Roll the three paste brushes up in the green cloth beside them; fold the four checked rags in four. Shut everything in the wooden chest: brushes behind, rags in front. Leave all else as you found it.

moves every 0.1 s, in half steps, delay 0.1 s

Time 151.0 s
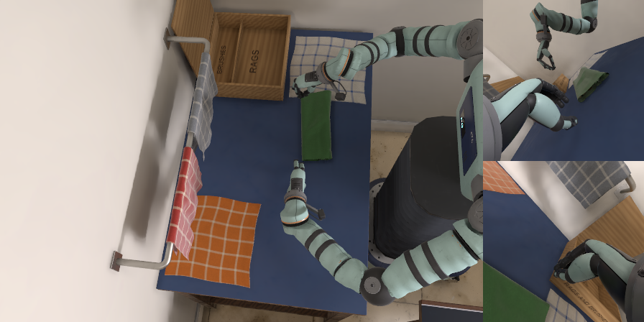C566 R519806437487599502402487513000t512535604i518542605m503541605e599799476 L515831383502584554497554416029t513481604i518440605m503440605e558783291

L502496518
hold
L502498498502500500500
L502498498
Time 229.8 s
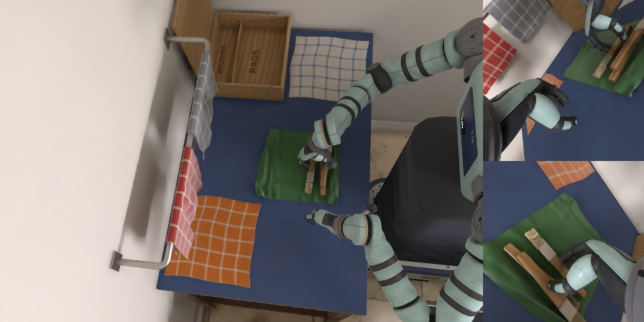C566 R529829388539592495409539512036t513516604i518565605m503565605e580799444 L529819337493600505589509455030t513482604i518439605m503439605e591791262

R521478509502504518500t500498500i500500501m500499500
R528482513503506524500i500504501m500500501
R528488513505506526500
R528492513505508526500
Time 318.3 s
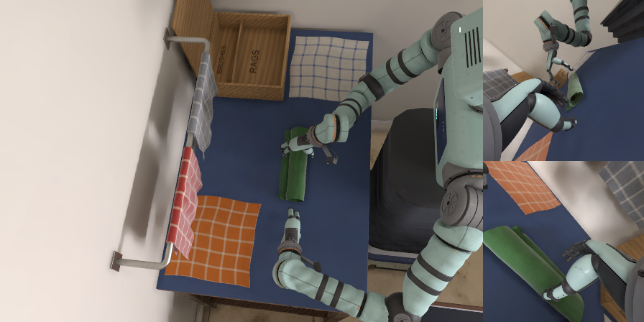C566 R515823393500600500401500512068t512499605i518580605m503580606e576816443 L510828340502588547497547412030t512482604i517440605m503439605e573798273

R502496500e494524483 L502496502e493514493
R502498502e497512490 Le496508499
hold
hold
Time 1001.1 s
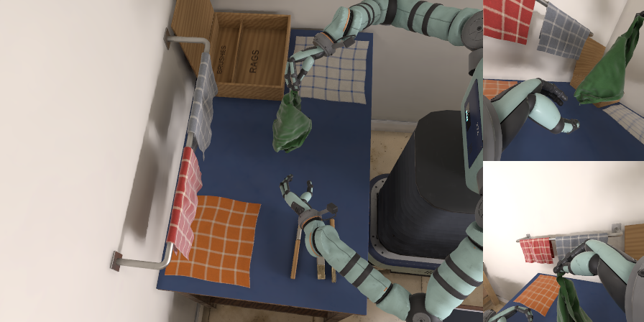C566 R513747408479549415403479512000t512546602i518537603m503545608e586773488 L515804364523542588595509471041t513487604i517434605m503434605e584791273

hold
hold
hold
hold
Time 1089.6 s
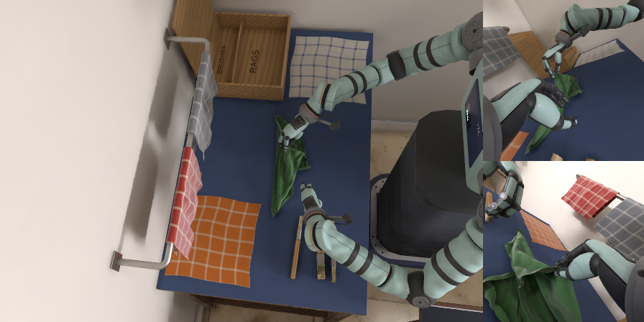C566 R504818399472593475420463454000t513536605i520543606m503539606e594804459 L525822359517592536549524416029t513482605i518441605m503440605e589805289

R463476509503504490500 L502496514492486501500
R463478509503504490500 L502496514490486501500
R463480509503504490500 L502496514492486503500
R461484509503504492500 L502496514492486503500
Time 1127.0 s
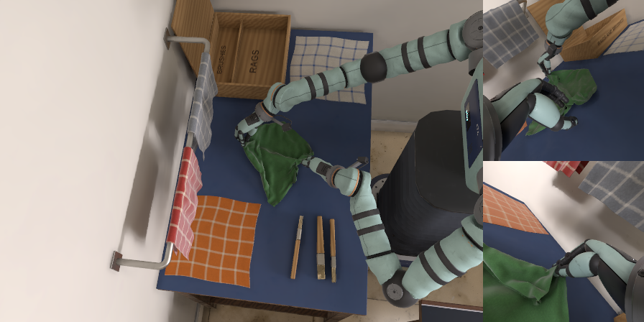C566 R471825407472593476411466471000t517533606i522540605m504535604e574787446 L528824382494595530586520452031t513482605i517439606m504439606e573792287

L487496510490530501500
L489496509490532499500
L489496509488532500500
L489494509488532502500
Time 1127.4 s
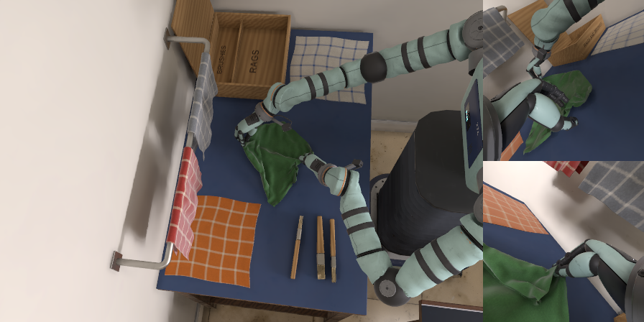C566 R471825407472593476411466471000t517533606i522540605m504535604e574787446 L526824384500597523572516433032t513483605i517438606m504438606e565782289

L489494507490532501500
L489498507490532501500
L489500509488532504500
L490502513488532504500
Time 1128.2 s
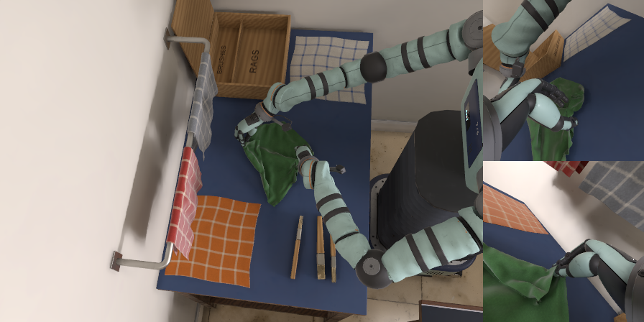C566 R471825407472593476411466471000t517533606i522540605m504535604e574787446 L520827388502600506531505405032t513483605i517438606m504438606e555771299

L495508509493526505500
L497512506494518503500
L499514504e496502519
L502514502498502500500
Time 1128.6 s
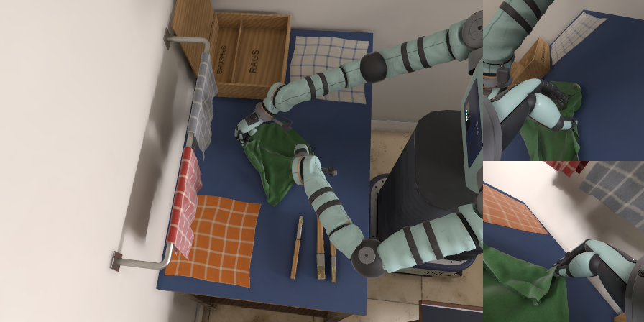C566 R471825407472593476411466471000t517533606i522540605m504535604e574787446 L518830390500600500514500401032t513483605i517438606m504438606e554771304

L504514499
L504516499
L502516500
L502512500
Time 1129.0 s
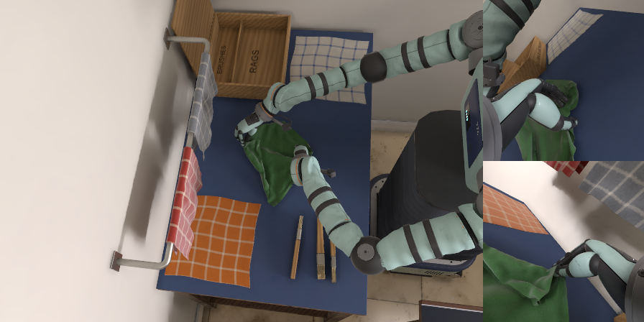C566 R471825407472593476411466471000t517533606i522540605m504535604e574787446 L518834390500600500514500401032t513483605i517438606m504438606e554773305

L502506500
L502502500
hold
hold
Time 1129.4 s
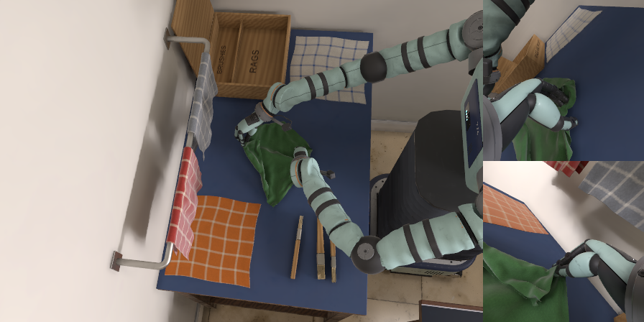C566 R471825407472593476411466471000t517533606i522540605m504535604e574787446 L518836390500600500514500401032t513483605i517438606m504438606e554774305

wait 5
Lt500494500i500506500m500506500
hold
Li500506500m500506500
Lt500495500i500506500m500506500
Lt500496500i500506500m500506500
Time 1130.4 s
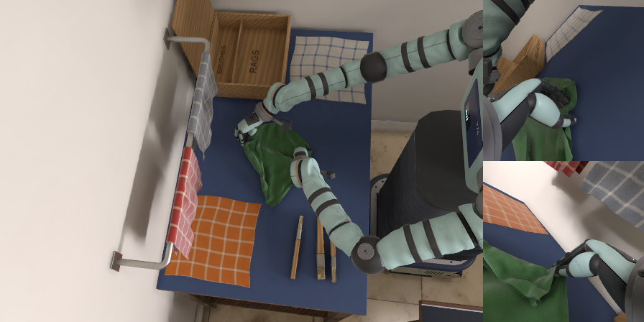C566 R471825407472593476411466471000t517533606i522540605m504535604e574787446 L518836390500600500514500401019t513477605i517445606m504445606e554774305

Lt500495500i500506500m500506500
Lt500495500i500506500m500507500
Lt500495500i500506500m500507500
Lt500494500i500507500m500507499
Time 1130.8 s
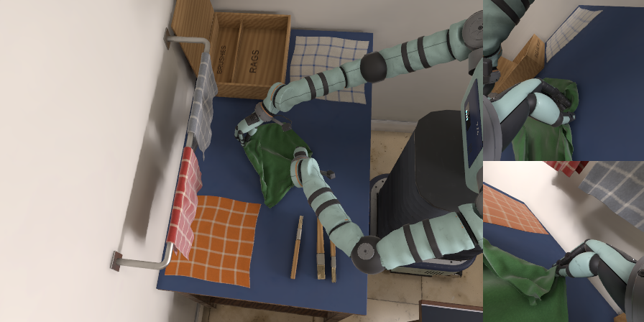C566 R471825407472593476411466471000t517533606i522540605m504535604e574787446 L518836390500600500514500401008t513472605i517452606m504451606e554774305

Lt500494500i500507499m500507499
Lt499493500i500507499m500507499
Lt499493499i500505498m500506499
Lt500491499m500505499
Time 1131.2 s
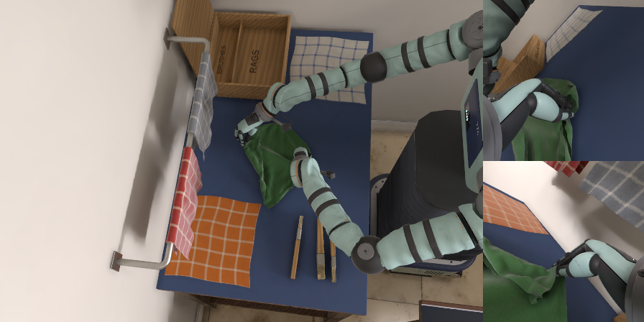C566 R471825407472593476411466471000t517533606i522540605m504535604e574787446 L518836390500600500514500401000t513468606i518459605m504458606e554774305

Lt500493498i500502499m500503498
Lt501488496i500505498m500505497
Lt501482494i499508496m501507496
hold
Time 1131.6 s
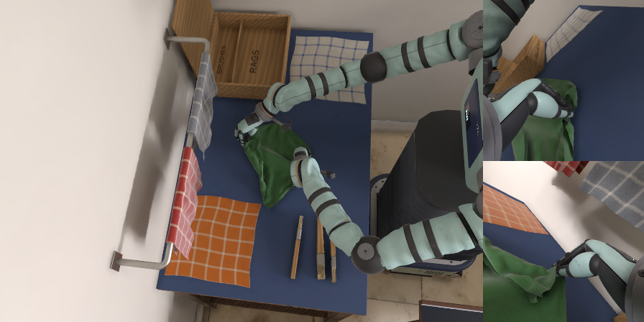C566 R471825407472593476411466471000t517533606i522540605m504535604e574787446 L518836390500600500514500401000t512467606i518462604m503459606e554774305

hold
hold
hold
hold
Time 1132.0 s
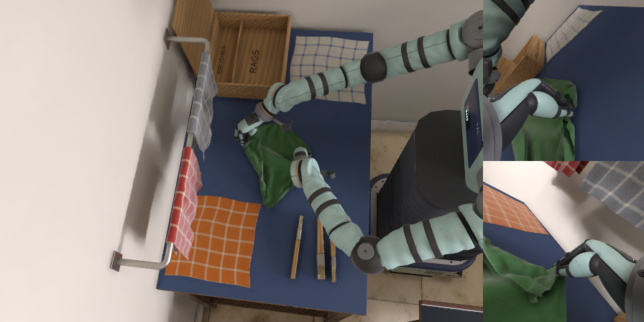C566 R471825407472593476411466471000t517533606i522540605m504535604e574787446 L518836390500600500514500401000t513466606i519461604m504458607e554774305

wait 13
L504494499t502481493i498509496m500509496
L504490499t502476491i497512494m500510495
L506484499t502475490m500511495
L508480499i498513493
L508478501502500504500
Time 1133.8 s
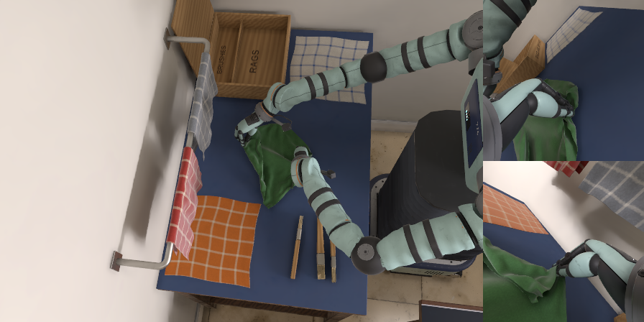C566 R471825407472593476411466471000t517533606i522540605m504535604e574787446 L519834389500600500514500401000t512465606i518461604m503458607e554773304

L510478501505498505500
L514482500507494509500i497512494
L516484502510492513500
L517486504510490515500
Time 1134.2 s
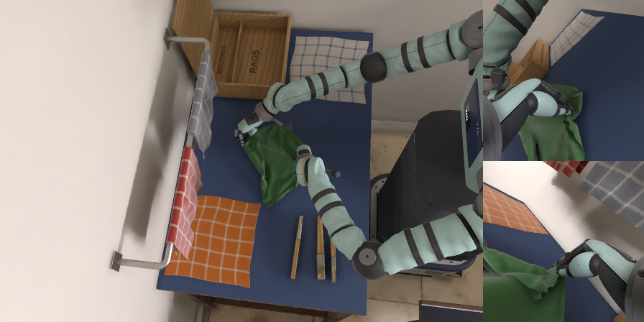C566 R471825407472593476411466471000t517533606i522540605m504535604e574787446 L521830390494600504517505402000t511461605i519461604m502460607e555772299

L517488504510490515500
L514490502507494511500
L510492503505496507500
hold
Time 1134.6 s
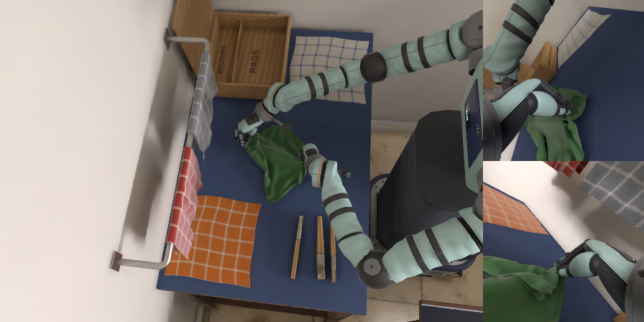C566 R471825407472593476411466471000t517533606i522540605m504535604e574787446 L523828391484598510522513403000t511461605i519461604m502459607e558775296

hold
hold
L504496499
hold
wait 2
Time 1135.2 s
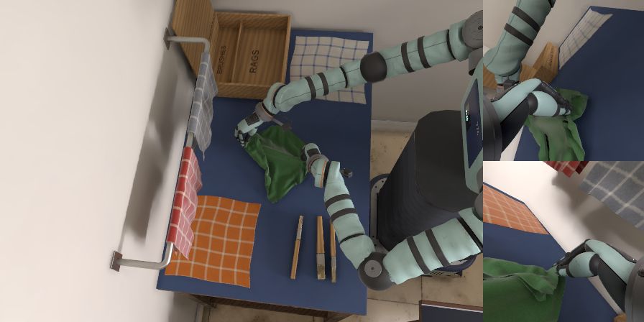C566 R471825407472593476411466471000t517533606i522540605m504535604e574787446 L523828391484598510522514403000t511461605i519461604m502459607e558775296

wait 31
L512498498
L522498495
L525496493
L523496493
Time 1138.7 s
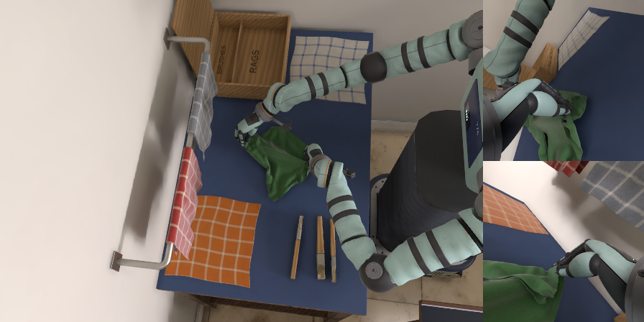C566 R471825407472593476411466471000t517533606i522540605m504535604e574787446 L526828390484598510522514403000t511460604i519461604m501458608e559776294

L516498496
hold
hold
hold
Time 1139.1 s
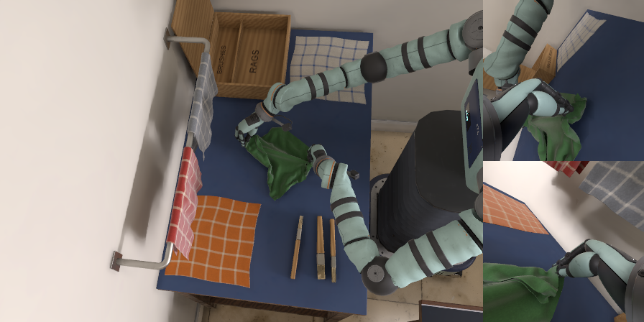C566 R471825407472593476411466471000t517533606i522540605m504535604e574787446 L528828389483598510522514403000t510457603i518462604m501458608e560777293

L520496497
L532496496
L524498497m503511493
Lt504484493
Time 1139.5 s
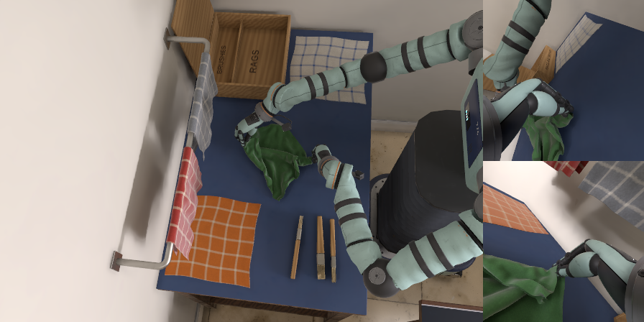C566 R471825407472593476411466471000t517533606i522540605m504535604e574787446 L532828389484598510522514403000t511457603i518462604m502460607e561778292

hold
hold
L514496498t500506501i499497501m499498499
L524496497
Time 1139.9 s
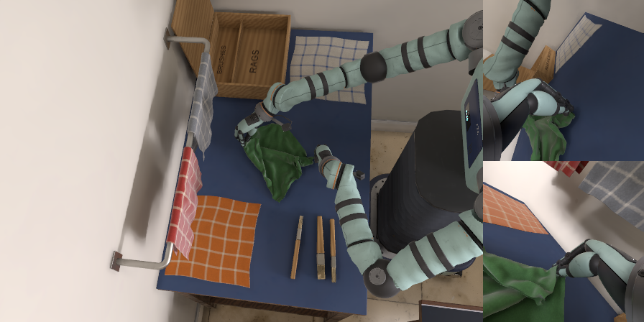C566 R471825407472593476411466471000t517533606i522540605m504535604e574787446 L533828389484598510522513403000t512458604i519461605m505459606e561778291

L518496498i499497501
Lt500504500i500499500
Lm499500500
Li501499500
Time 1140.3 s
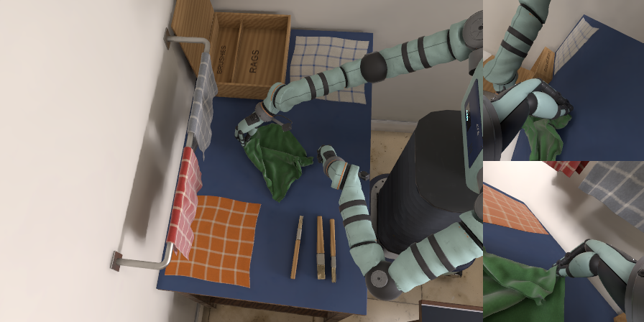C566 R471825407472593476411466471000t517533606i522540605m504535604e574787446 L535828388484598510522514403000t511458602i518460604m503458606e562779291

Lt500502500i501499501m500501500
L512498498
L522498497t499502500i501499501m500501500
L518496500
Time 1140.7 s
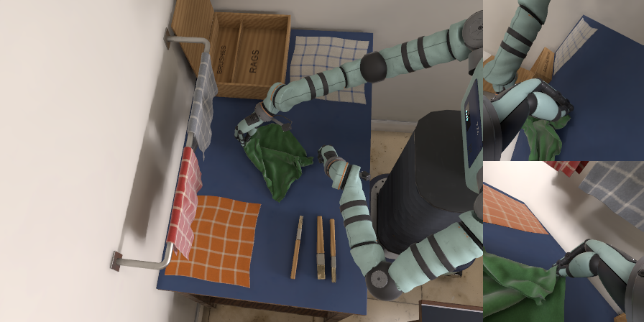C566 R471825407472593476411466471000t517533606i522540605m504535604e574787446 L537828388484598510522514403000t511459602i519461605m503458606e563779290

Lt499504500i501497501m499500500
Lt498503500i501497501
L502498500i502497501
Li502498501
Lm501500500
L504496499t498502500
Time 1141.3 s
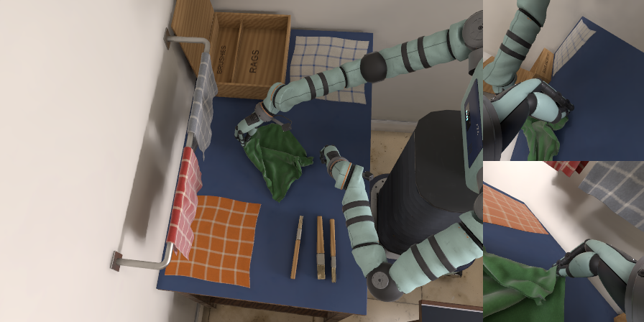C566 R471825407472593476411466471000t517533606i522540605m504535604e574787446 L538828388484598510522514403000t511460601i520460605m502459606e563780290

L512498498
L518498500
L514496500
hold
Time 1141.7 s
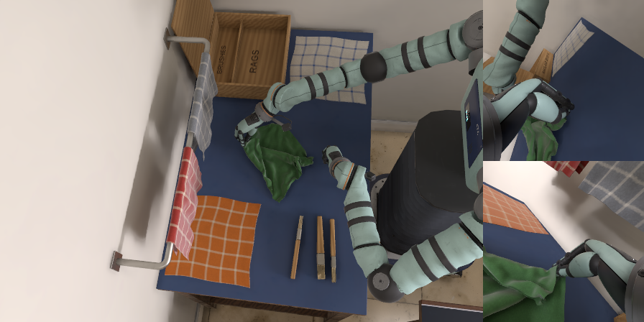C566 R471825407472593476411466471000t517533606i522540605m504535604e574787446 L540828388484598510522513403000t511460601i521460605m503459606e564781289

L502498500
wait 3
Li500499500
hold
hold
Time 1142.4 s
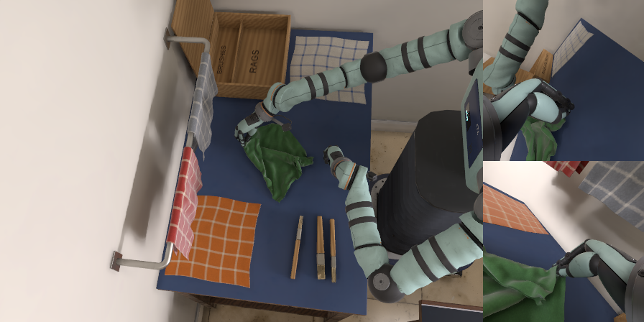C566 R471825407472593476411466471000t517533606i522540605m504535604e574787446 L540828388484598510522513403000t511460601i521459605m503459606e564781289

R506488499500500498500 L499492494502498498500
R508476501499500496500 L495484489503494492500t497508502i501495502m499494501
R512462500497500492500t498522492 L487476479504490485500t497520502i501484503m498483501
R516450498497498490500 L478468471507486479500t497528502i500477502m499479501
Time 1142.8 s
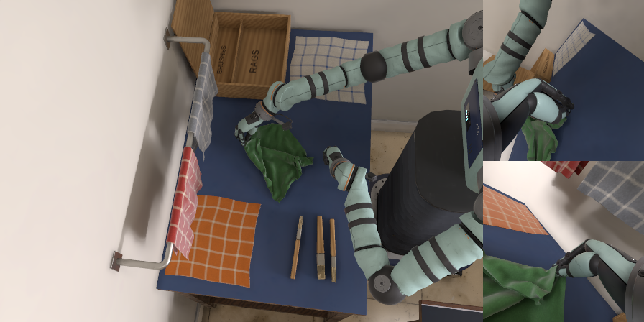C566 R472822408474594476410468471000t517533606i522540605m504535604e574787448 L539826386488599511526514404000t511463602i522456606m502456606e564778286

R516446498495496489500 L473464465509484477500t500522501i499481500m501482500
R516446500495498489500t498521492 L469464464509482477500i498486498m502489499
R518452498495500489500 L465468464511482478500t502504500
R520460497493500491500 L461472465514482480500i498497498
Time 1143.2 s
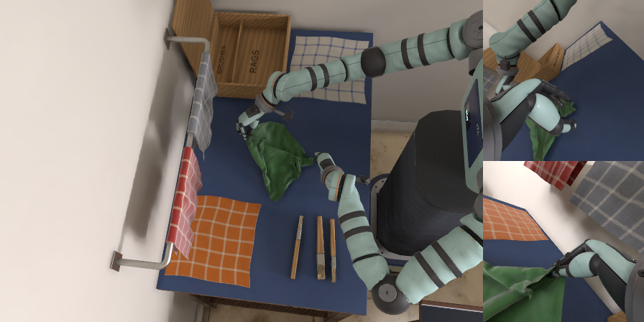C566 R475811407482594472408474471000t517534606i522541605m504535604e574785450 L533819378503598518540515410040t510488603i520435607m503435606e564770280

R518464500493500491500m500498499 L457474465514482480500
R518466500493502491500 L455474463514480482500t501500501
R518466500493502493500i494491496 L455474463514480482500t501500501
R520468499493500493500m499498499 L457476465514480482500i499500500
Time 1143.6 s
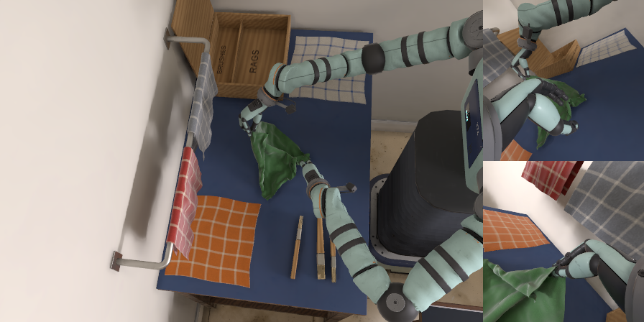C566 R479804406488594467406479473000t516534606i522541605m505535604e574784453 L523813370514594530556517419042t511488604i519434606m503434606e566766275

R520468499491500491500i495490496 L456478469516480484500t501499500
R522466499491502489500i498489495 L452478474518480484500i499501500
R524464499491502489500t500520493 L449478482518480484500
R526464499489500489500i501487495 L450480490520478485500
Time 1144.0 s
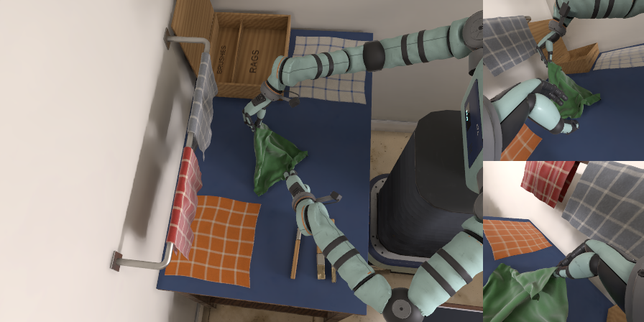C566 R484797406495592461404484475000t514535606i515543606m504534603e574784455 L512808364521587544570519431041t512487604i518434606m503434606e567767274

R526464499488500487500 L451482494521478487500
R524466501491502489500 L455484496519480490500
R518474502493502493500 L467488498515486492500
R514482500493500495500t497519493 L482490500509490495500
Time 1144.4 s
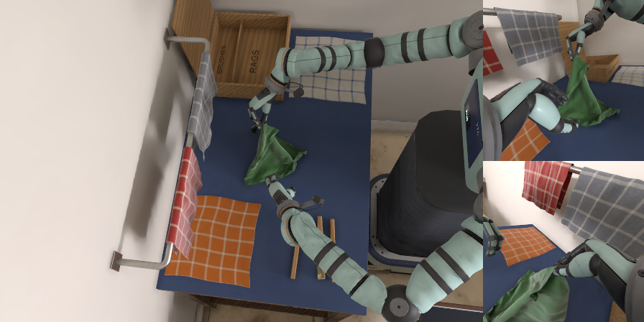C566 R489790405501589455403490478000t517535606i520544606m504533603e574783457 L502805363521577560581520445040t512487604i518435606m503434606e566770277

L492494501
L498496502502498500500
L502496502
hold
